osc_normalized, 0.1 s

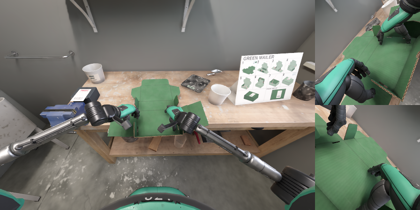R 458 -73 18, 23 0 -97, 93 29 22, 96, tips 14 -14 121, 21 105 124, 4 106 126, -13 107 122, -28 104 102. L 422 122 60, 9 -6 -99, -88 47 -11, 41, tips 15 -19 124, 21 -75 126, 4 -75 125, -12 -75 122, -27 -77 109. Base. Head 0 43. Camera 101 0 503, 70 0 -71, 0 -100 0

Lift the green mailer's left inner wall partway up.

[0.000, 0.000, 0.000, 0.000, 0.000, 0.000, -0.87, 0.000, 0.000, 0.000, 0.000, 0.000, 0.000, 0.000, 0.000, 0.000, 0.000, 0.000, 0.000, 0.000, 0.000, 0.000, -0.015, 0.077, 0.017, -0.008, -0.033, 0.118, 0.15, 0.000, 0.000, 0.000, 0.000, 0.000, 0.000, 0.000, 0.000, 0.000, 0.000, 0.000, 0.000, 0.000, 0.000, 0.000, 0.000, 0.000, 0.000, 0.000, 0.000]
